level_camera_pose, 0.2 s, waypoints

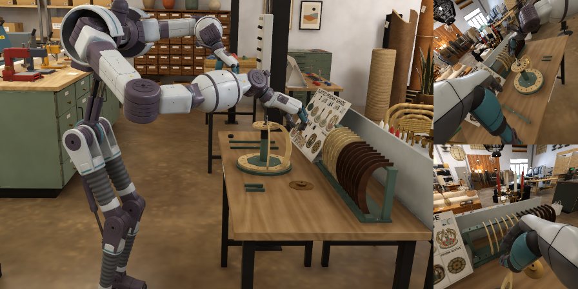R 322 408 1660, 38 81 44, 79 -4 -62, 14, tips 21 40 153, 34 75 154, 9 75 155. L 55 316 1999, 0 100 1, -83 -1 55, 86, tips 21 14 152, 22 -130 153, 9 -54 93. Base. Camera 1437, 1 29 96, 100 -2 0
R581602665538581544579496438014t500500500i500500500m500500500 L514579750500600501417499555086t500500500i500500500m500500500 B500500500

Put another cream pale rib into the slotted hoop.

R590602668549582531559494420014i499500500 L514579750499600501417499555086
